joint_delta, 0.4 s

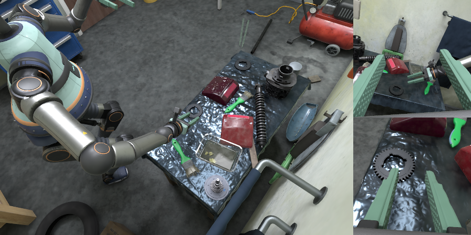R joints 67 68 -111 90 -112 -7 10, 525 -323 73, 72 41 -57, 50 -86 1, 38. L joints 31 41 -11 125 -87 52 3, 442 82 443, 41 -91 -7, -83 -41 39, 80. Torso joints 223. Camera 330 -799 905, 13 52 -85, 90 -42 -12

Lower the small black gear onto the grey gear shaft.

R462470525461486491512500 L500500500500501500499500
